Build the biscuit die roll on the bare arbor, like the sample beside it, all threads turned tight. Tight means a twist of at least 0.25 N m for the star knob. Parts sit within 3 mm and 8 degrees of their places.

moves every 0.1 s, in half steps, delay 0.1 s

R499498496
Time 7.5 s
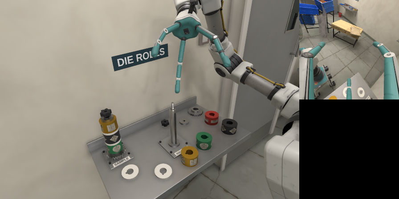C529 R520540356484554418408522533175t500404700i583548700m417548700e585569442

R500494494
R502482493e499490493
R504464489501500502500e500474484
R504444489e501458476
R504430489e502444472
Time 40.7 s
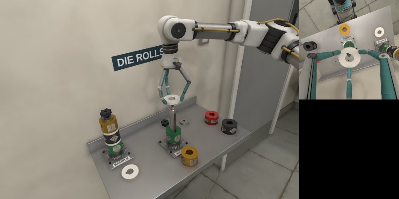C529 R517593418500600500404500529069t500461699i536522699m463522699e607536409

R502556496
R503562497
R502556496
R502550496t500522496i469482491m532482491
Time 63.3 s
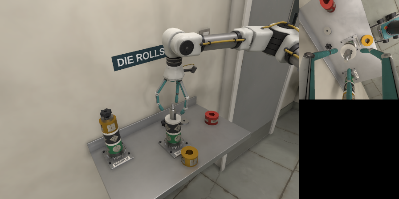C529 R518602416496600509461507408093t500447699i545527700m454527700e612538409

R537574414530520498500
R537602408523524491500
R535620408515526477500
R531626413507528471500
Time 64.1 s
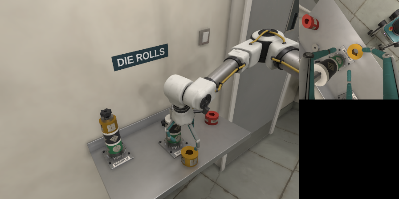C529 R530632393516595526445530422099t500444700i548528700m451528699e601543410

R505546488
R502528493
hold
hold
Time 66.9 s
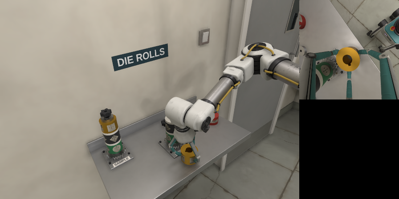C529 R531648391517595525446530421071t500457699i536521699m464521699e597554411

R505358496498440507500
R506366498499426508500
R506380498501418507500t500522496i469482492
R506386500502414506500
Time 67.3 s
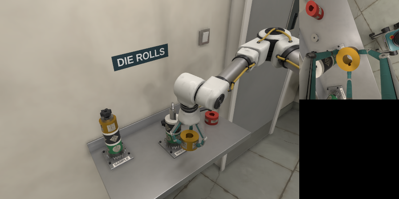C529 R531627391505596528472528408071t500457699i536521699m464521699e607542410

R503388503504412505500
R500388506504410502500
R496388511504410499500e579470485
R494390518505410496500e571474485
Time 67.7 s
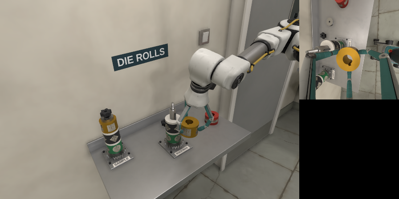C529 R530609392489596527517529406071t500457698i536521699m464522699e620536409

R489390525503412495500i468482491e562480487
R484394537502412493500e543488489
R476404552502410493500e529496494
R464422572502414493500e510502499
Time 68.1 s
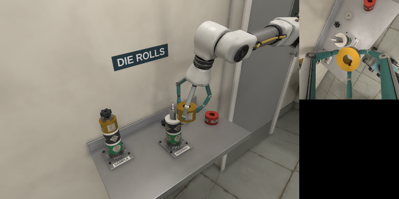C529 R528593396480596521560529425071t500457698i536521699m464522699e629532407

R452444595502420496500e490514506
R450470602503436497500e475522511
R452490598503458500500e473526512
R464504572503476500500e479522510
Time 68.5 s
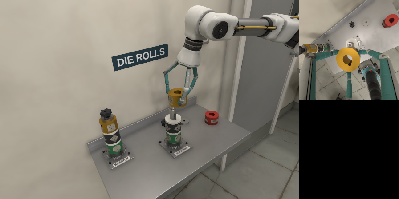C529 R521585410476596512586527456071t500457698i536521699m464522699e629533407

R478510542e490516506
R490510516e497508503
hold
hold
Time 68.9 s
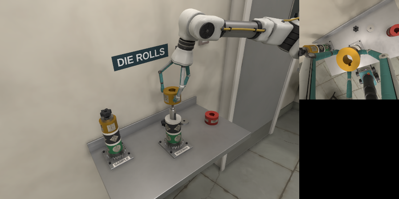C529 R517588418475596510589527462071t500457698i536521699m464522699e625536408

hold
Ri468483491m532482491
hold
R500498497
R500514497
R500532497
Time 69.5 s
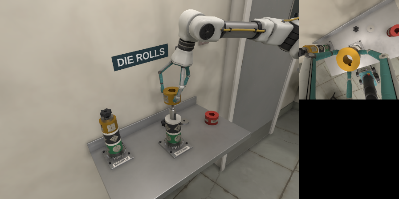C529 R517588418475596511588528462071t500457698i535522699m464522699e625536408

R500548497500498500500
R499554496
R499552496
R499544496
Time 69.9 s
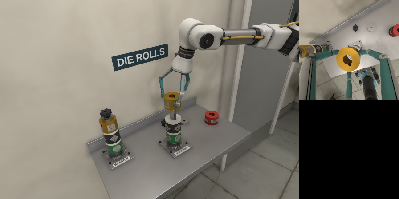C529 R517596418475596510589527463071t500457698i535522699m464522699e626539409

R499540496
R499540496m532483492
R500544494e508522504
R499548496e508522504
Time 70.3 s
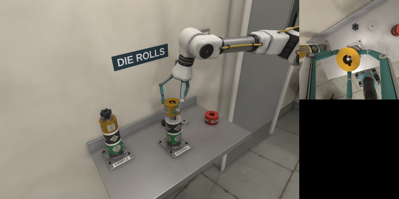C529 R517603418475596511589528463071t500457698i536522699m464522699e627543410

R499544496e510518502
R500536494
hold
R500508494
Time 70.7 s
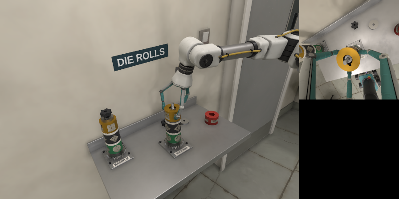C529 R517611418474596510589528463071t500458698i536522699m465522699e627546410

Rt500521497i468484492m532483491
hold
R500498497
hold
R500500497t500510499i483492497m517491497
R499500496500498500500t500499500i500500501m501500500
R499488496i501500500m499500500
R499464496500500500500t500499500i501501500m499501500
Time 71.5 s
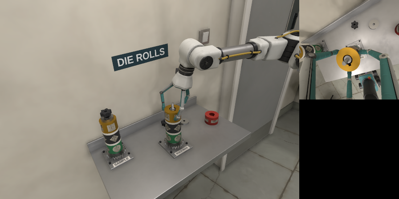C529 R517611418474596511589528463073t500457699i536522700m464522699e627547411

R500430500500504500500t500499500i501501500m498501500
R503390503501508502500t500498500i501501500m498501500
R510376518504512502500t500495500i504502500m494503500
R521382540507516505500t500496501m496502500e520454486
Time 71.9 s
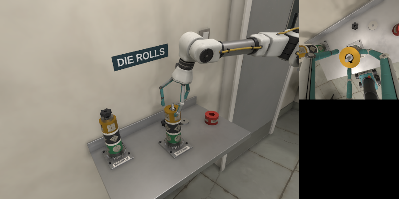C529 R517603418474596511588528462077t500455699i538523700m462524699e627544410

R534418568508522506500m497501500
R546466595511528509500
R552518608509532508500i501500500
R549568608505534506500
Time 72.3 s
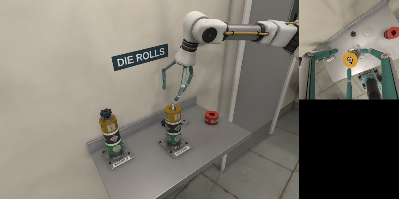C529 R522589428473595517583532454085t500450699i542525700m458525699e631538408

R543604597497536500500e526552506
R536628585489538493500e501550510
R528638576480538486500e472544513
R524644571471538478500
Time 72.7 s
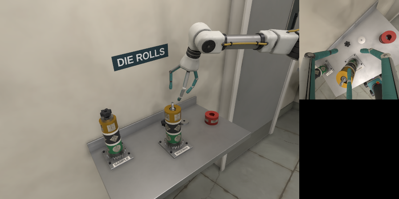C529 R529602445475594522572533439086t500451700i542525700m458525699e636545409

R521646568467536473500
R521648568467532470500
R522646560474526475500e411558513
R520640551482518481500e426560508
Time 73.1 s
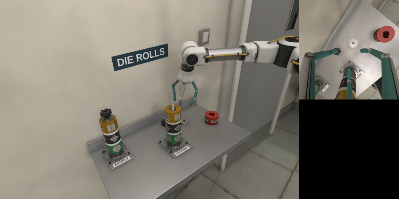C529 R534626456491599508561512422086t500451700i542525700m458525699e625553412

R517620538491512489500e449554504
R511594522496506495500
R506564510
R503540500
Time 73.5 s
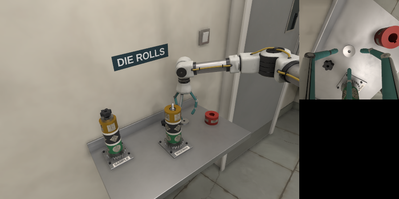C529 R537646463500600500555500416086t500451700i542525700m458525699e615561413

R500522497
hold
hold
hold
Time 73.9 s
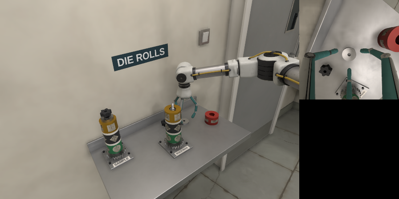C529 R538652463500600500555500416086t500451700i542525700m458525699e614564413

R500498497
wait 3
R500510497t500505500i496497500m504497500
R500522497
R500530497t500505500i496497500m504497500
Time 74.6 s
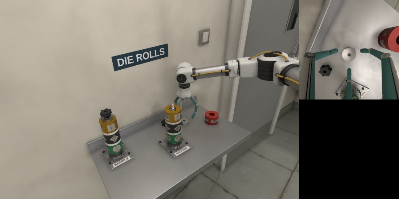C529 R538652463500600500555500416084t500451700i542525700m458525699e614564413

R500530497t500505500i496497500m504497500
R500522497t500505500i496498500m504497500
R500514497t500505500i495498500m504498500
Rt500505500i495498500m504498500
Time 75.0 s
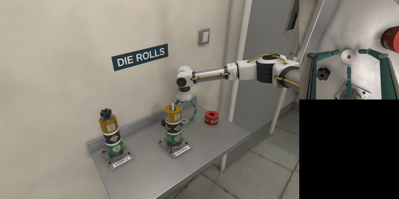C529 R538657463500600500555500416070t500459700i536521700m464521699e614567413

R500502497t500505500i495497500m504498500
Rt500505500i496497500m504498500
Rt500505500i495497500m504498500
Rt500505500i495497500m504498500
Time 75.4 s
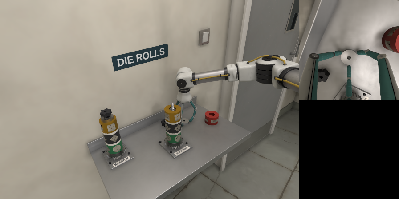C529 R538659463500600500555500416059t500465700i531518700m468518699e614567413

Rt500500499i495497500m504497500
Rt500499500i500499500m504497500
Rm500499500
Rt500511499i489493497m510495498
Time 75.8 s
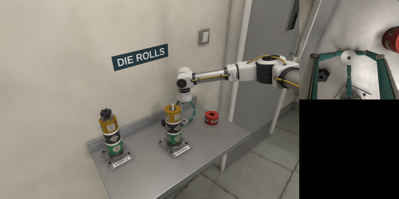C529 R538659463500600500555500416054t500465699i529517700m472516700e614567413

Rt500520495i476486492m521488493
Rt500526492i468482488m530483489
Rt500524493i469481489
R500484497m530483489
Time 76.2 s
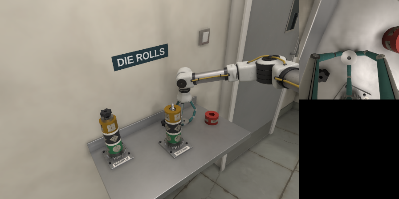C529 R538659463500600500555500416049t500469699i526517699m473515699e614568413

R499464496
R497432490501502502500t500522494e507468502
R491400477504506502500e518452500
R486374462509514508500e537442500
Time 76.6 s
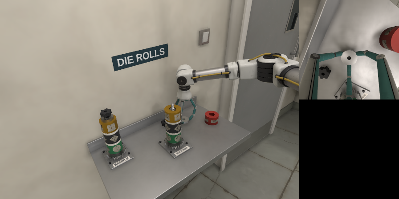C529 R538653463499600500554500416049t500469699i527517699m474516699e614566413

R482362447517526514500e561440495
R481356440524536522500e579442491
R480354433526546525500e581446487
R479354432522550526500e562448487
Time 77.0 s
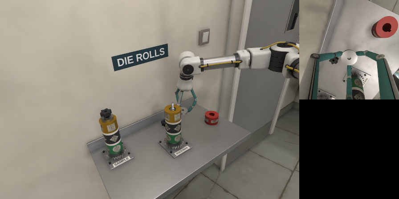C529 R535635457494599508544510411049t500469699i527517699m474516699e623556412

R474354433511552522500e532446488
R471356435499552514500
R467358433484552503500
R461366426474552494500
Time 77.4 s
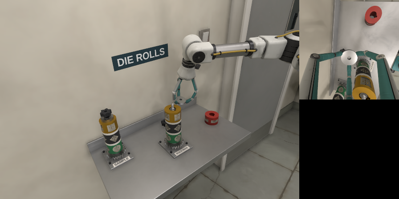C529 R530610447486597520513522403049t500469699i527517699m474516699e630547410

R453378414466550484500
R448404402467544483500e397436487
R445436392473534484500e412452486
R449470394482524489500e433470489
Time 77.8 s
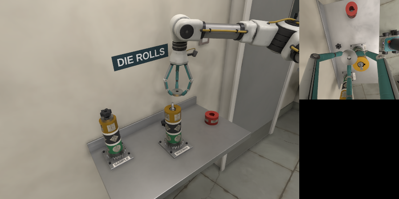C529 R524592433496600506487505401049t500469699i527517699m474516699e617537409

R459492409e455486493
R470506434e475498498
R485512460497502500500e490504501
R493512482e497508503
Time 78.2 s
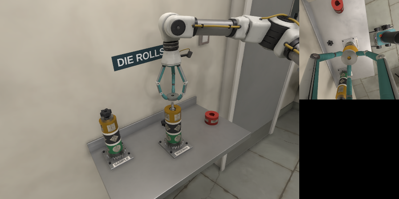C529 R517591419500600501480501402049t500469699i527517699m474516699e608532407

Re500508503
Rm531483489
hold
hold
R499502496
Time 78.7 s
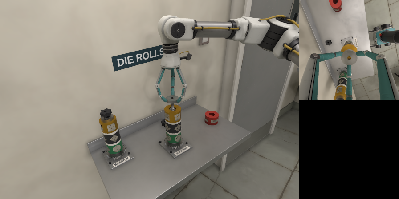C529 R517593418500600500479499402049t500469699i527517699m474516699e608533408

R499508496498500501500
R499514496
R499514496
R499514496
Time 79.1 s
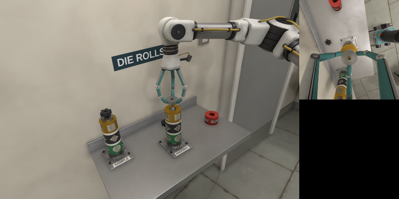C529 R517595418499600499479499402049t500469699i527517699m474516699e608534408

R499512496
hold
hold
hold
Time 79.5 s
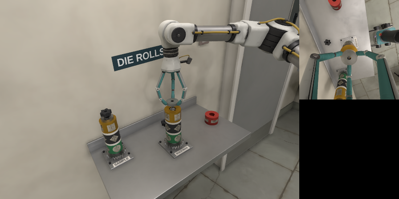C529 R517597418499600499479499402049t500469699i527516699m474516699e608535408

hold
R499514496
R499530496
R499540496e504516505
R499536496
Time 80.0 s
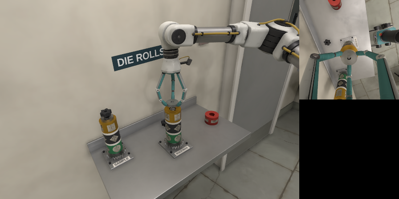C529 R517599418499600499479499402049t500469699i527516699m474515699e608536409

R499524496
Ri469482489m531484489
hold
hold
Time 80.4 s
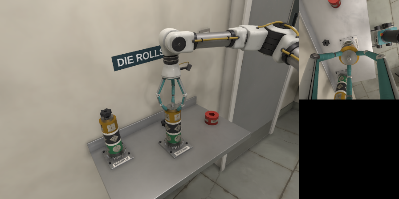C529 R517604418499600499479499402049t500469699i527516699m474516699e609538409

R499500496t500517496i476486492m523487492
R499496496500498500500t500506499i492495498m508496498
R499476496t500499500i501500500m499500500
R499454498500500500500t500499500i501501500m499501500
R498432513t500499500i501501500m499501500
R493426529t500498500i502502500m497502500
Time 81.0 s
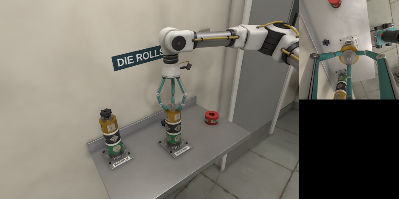C529 R517602418499600499480498402052t500467699i528517699m473516699e608537409

R488452560t500491500i507504500m492505500
R482488586t500492500m492504500e469508497
R480532606508500506500i505502500e478524505
R479566615517500514500t500499501
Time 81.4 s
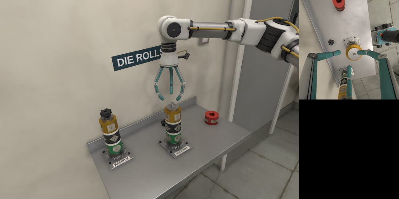C529 R515593426499600498480498402066t500460699i534520699m466520699e605535408

R484586611536498527500
R488596600548498535500
R488608588544496531500
R487620577530494519500e533572514
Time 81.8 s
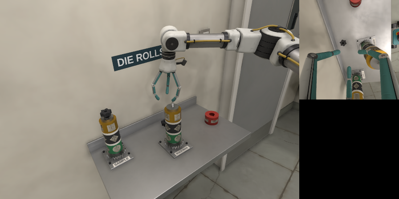C529 R512605445488599512479510403069t500459700i535520699m464521699e608542410

R483636567503494497500e464564507
R481644555483494480500
R484640534476496475500
R490630516480498480500
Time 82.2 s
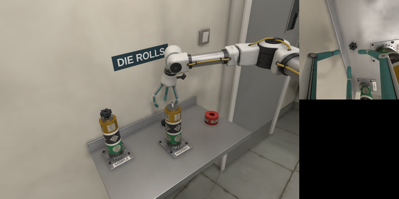C529 R509626458484597519482516403069t500459700i535520699m464521699e607552412

R497602503490500488500
R502572499495500494500
R502546496
R500528497
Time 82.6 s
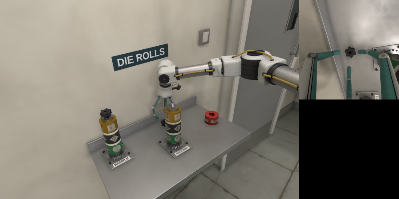C529 R509644459493599510484509402069t500459700i535520699m464521699e596561411

hold
R500504497
hold
hold
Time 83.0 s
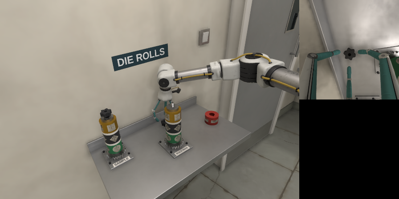C529 R509648459494599510484509402069t500459700i535520699m464521699e596563411

hold
R500512497t500505500i496498500m504498500e499504498
R502526496e494510500
R502536496t500505500i496497500m504498500
R500534497t500505500i496497500m504498500
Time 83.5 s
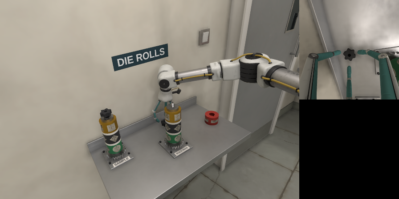C529 R509650459493599510484509402063t500463700i533519699m467519699e596564411

R500526497t500505500i496497500m504498500
R500518497t500506500i496498500m504498500
Rt500506500i496498500m504497500
Rt500506500i496498500m504497500
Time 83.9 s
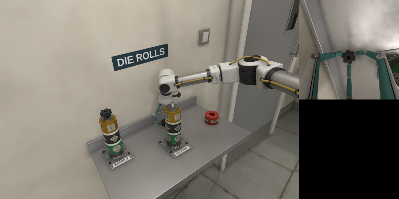C529 R509655459493599510484509402052t500469700i528516699m471517699e595566411

Rt500506500i496498500m504497500
Rt500506500i496498500m504498500
Rt500506498i494496498m506496498
Rt500515495i480488494m520488494
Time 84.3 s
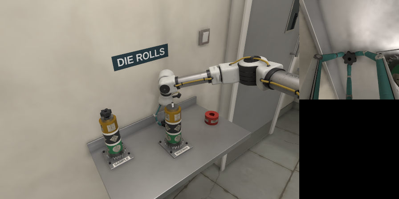C529 R509656459493599510484509402044t500475700i525515700m474515700e595566411

Rt500525490i468481487m532481487
Rt500527490i465479485m535479486
hold
Rt500525492
